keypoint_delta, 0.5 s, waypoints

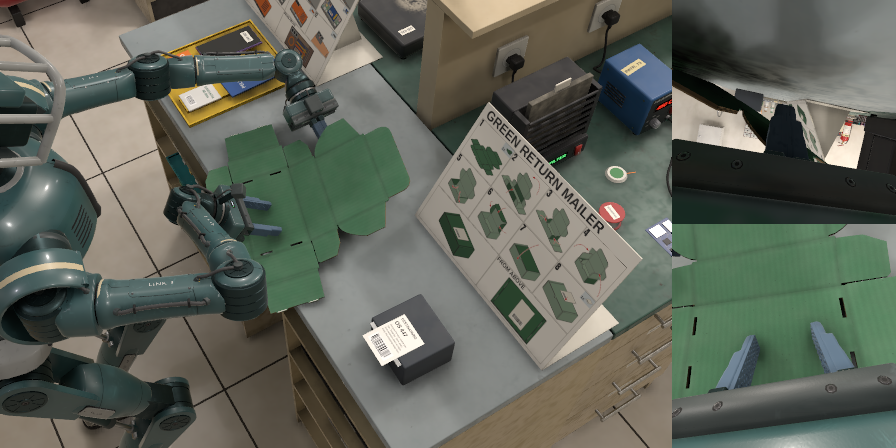R -157 1392 1004, 75 60 28, 35 0 -94, 59. L -30 1373 1180, 46 44 -77, 86 0 51, 0. Base. Camera 2278, -1 82 58, 100 1 0

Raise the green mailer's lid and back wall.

R501517501498503504501502496 L501501500499498500499498500 B500500500
